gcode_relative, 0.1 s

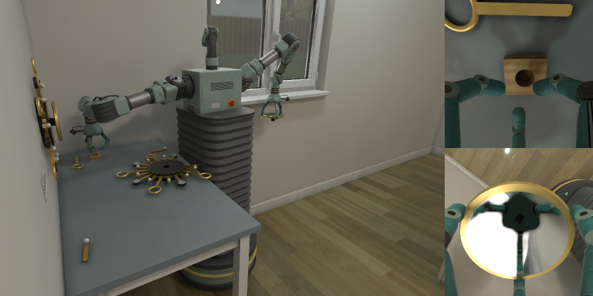R 64 -553 949, 0 0 -100, -1 100 0, 137, tips 0 -79 147, 65 38 148, -65 39 147. L 254 570 884, 0 -1 -100, 93 38 -1, 38, tips 0 27 132, 23 -14 132, -23 -13 133. Base. Camera -1206 884 1404, 74 -58 -35, -61 -79 1

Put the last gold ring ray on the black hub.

T1 G91 G1 X0.0 Y0.0 Z0.0 A0.0 B0.0 C0.0 S122.1
T2 G91 G1 X-0.5 Y13.2 Z-0.1 A0.1 B0.0 C8.9 S38.3
